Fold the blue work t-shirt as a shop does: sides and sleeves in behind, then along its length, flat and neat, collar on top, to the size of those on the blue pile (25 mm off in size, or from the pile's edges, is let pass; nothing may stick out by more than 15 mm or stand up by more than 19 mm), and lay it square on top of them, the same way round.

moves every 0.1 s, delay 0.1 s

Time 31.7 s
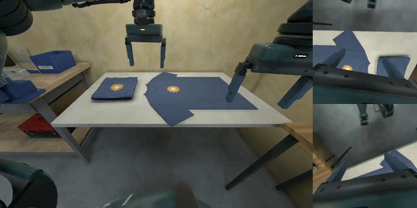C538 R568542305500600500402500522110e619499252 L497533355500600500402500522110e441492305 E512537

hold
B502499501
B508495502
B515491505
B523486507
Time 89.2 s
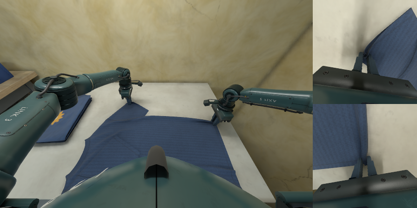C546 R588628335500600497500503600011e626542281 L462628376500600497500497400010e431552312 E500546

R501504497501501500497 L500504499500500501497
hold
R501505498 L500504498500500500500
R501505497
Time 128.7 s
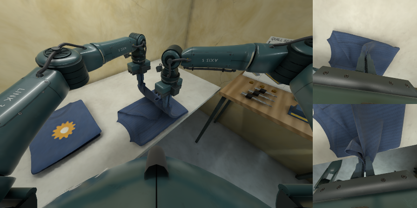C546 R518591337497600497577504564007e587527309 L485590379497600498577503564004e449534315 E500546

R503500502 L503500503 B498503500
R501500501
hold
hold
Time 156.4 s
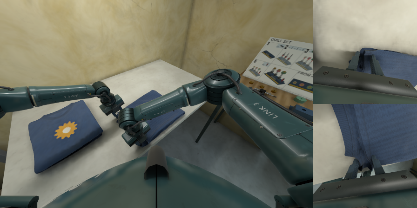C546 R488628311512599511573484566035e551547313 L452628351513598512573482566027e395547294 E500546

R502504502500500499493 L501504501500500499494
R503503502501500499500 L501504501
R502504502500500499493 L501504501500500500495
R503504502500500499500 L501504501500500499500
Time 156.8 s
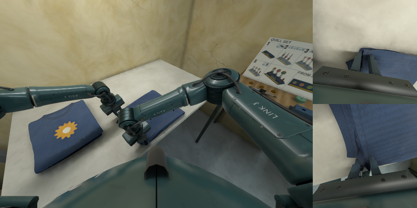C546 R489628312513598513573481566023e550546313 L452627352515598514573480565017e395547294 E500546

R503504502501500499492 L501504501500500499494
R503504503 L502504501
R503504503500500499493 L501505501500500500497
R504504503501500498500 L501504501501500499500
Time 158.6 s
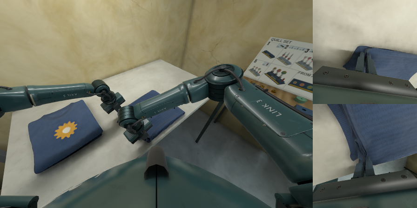C546 R492624314517597516572477565007e552543313 L454623353518597516572476565006e394546293 E500546

R500489501 L502489501
R500492500 L501492501
L500496500
hold
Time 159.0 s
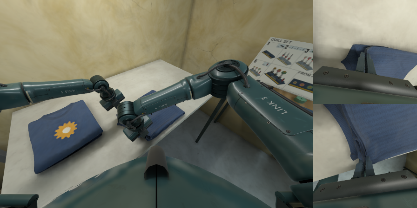C546 R492620314517597516572477565007e552541313 L455619354518597516572476565004e394544293 E500546

R500500500
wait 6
L499504499
L499508498499500501500
L498510498498500502500
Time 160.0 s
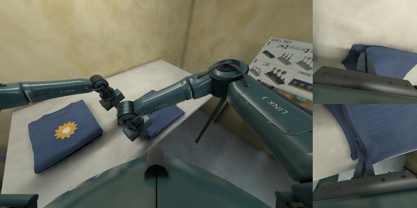C546 R492620314517597516572477565007e552541313 L455620353517597516572476565004e394545293 E500546

L499509498498500502518
L498505497498500502500e503498503
L496502496498500502540
L496500496498500502500
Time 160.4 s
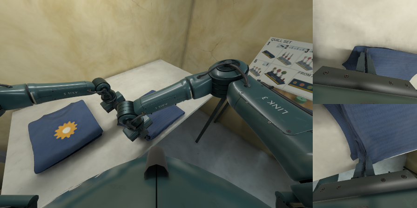C546 R492620314517597516572477565007e552541313 L454623352514598513573481566004e395545294 E500546

L496501496498500503540
L496501496498500503540
L498501496498500502540
L499501498498500501540
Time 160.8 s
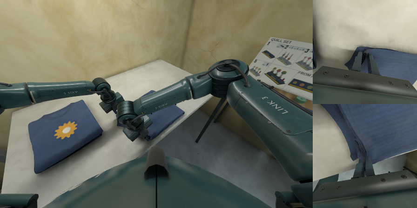C546 R492620314517597516572477565007e552541313 L452624350510599510574486566031e395544295 E500546

L499502499499500501532
L500503500
L500504500
L500503500
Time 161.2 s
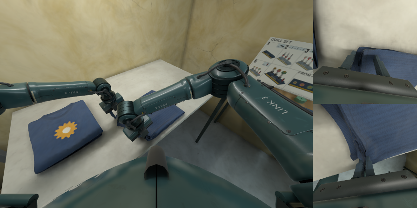C546 R492620314517597516572477565007e552541313 L452625350510599509574487566062e396545295 E500546

hold
hold
L499503499
L498505498
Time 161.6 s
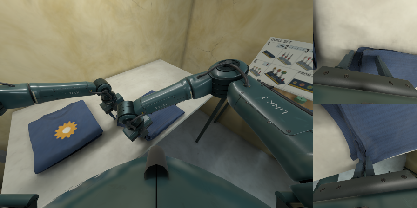C546 R492620314517597516572477565007e552541313 L452626350510599509574487566063e396545295 E500546

L498506499
L500506500
L500505500
hold
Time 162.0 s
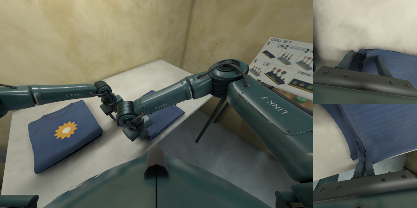C546 R492620314517597516572477565007e552541314 L451628350510599509574487566063e396546295 E500546

hold
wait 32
L500503500500500500495
L501503501501500499489
L503503502
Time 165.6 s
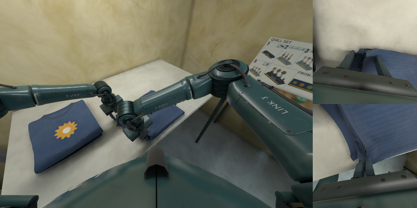C546 R492620314517597516572477565007e552541314 L452628350510599510574486566052e396546295 E500546

L503503502501500499494
L503503503
L502503502501500498494
L503503503502500498500
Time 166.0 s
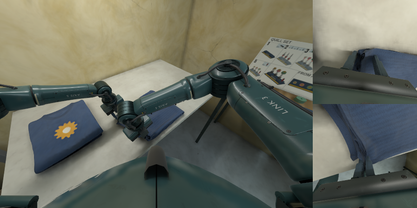C546 R492620314517597516572477565007e552541314 L453628351512599511573484566042e396547295 E500546

L502502502502500498495
L503503503
L502503502501500498494
L503503503502500497500
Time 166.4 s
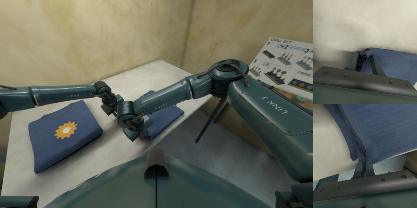C546 R492620314517597516572477565007e552541314 L454628352515598513573480565031e395547295 E500546

L502503501502500498494
L502503502503500497500
L501503502503500497494
L502503502504500497500
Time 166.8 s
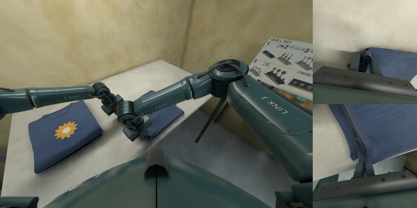C546 R492620314517597516572477565007e552541314 L455627353519597517572474564021e394548293 E500546

L502503502503500496494
L502503502502500497500
L501504501502500498494
L501504501
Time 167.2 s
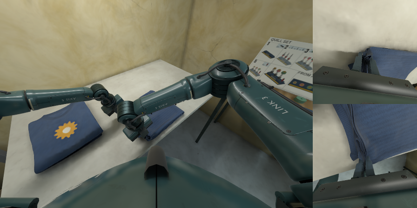C546 R492620314517597516572477565007e552541314 L456627353524594522571467563013e392548292 E500546

L500505502500500500495
L501505502
L500506501499500501495
L499506500499500501495
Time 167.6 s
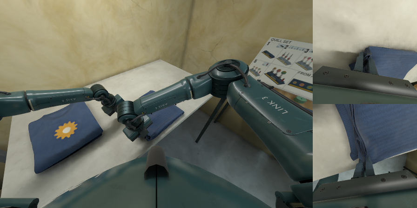C546 R492620314517597516572477565007e552541314 L457627354525594522570467563009e393549292 E500546

L499506500499500501495
L499506500499500501495
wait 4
R500499501 L499500500
R500498501 L499494500
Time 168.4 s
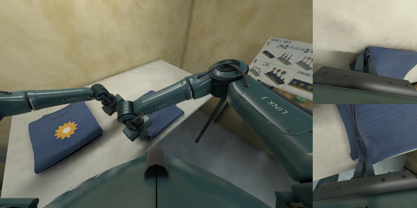C546 R492620314517597516572477565007e552541314 L457627354525594522570467563009e393548292 E500546

R501496501500500499500 L500486501
R502493501501500499500 L501479502
R502491502 L502475502e499488500
R503489503 L503475502e499488500
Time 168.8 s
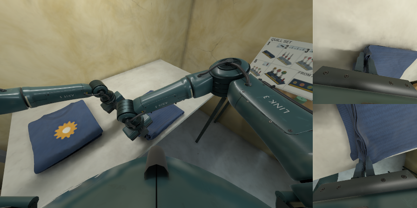C546 R492617315518597516572476565007e553539313 L457619354524595521571468563008e392545292 E500546

R503487503500500499500 L504476504e501488502
R504484504 L504476505
R506481505501500499500 L506476505499500500500
R507480505 L507477506499500501500
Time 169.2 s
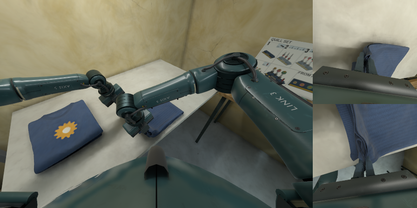C546 R494611316519597517572475565007e555535313 L459609356524595521571468563008e393540293 E500546

R506479506 L507479506
R506478507 L506480506499500501500
R505482505 L506484505
R504488503 L504490504
